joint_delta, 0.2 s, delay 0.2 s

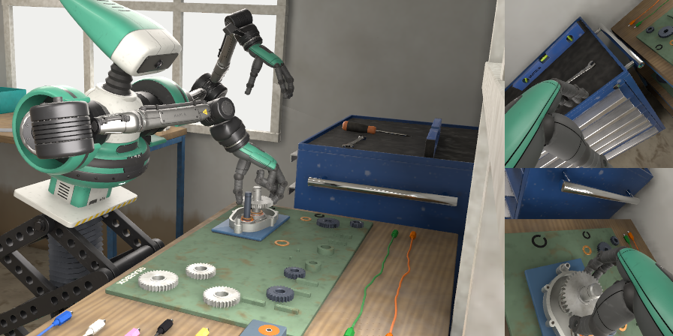R joints 122 49 -94 119 82 -59 35, 513 -42 69, 0 0 -100, 76 65 0, 62, tips 16 8 124, 24 85 125, 6 85 125, -10 42 56, -22 42 51. L joints 56 93 15 125 103 -102 37, 380 330 266, 0 0 -100, -100 0 0, 96, tips 15 12 123, 21 -106 124, 4 -106 125, -13 -107 122, -28 -104 102. Torso joints 119. Base. Camera 963 -1169 422, -37 90 -23, 92 39 5

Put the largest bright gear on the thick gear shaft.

R481502490507471515510499t500499500i500501500m500501500r500500501l500500500 L500499500500500499500500 B500500500
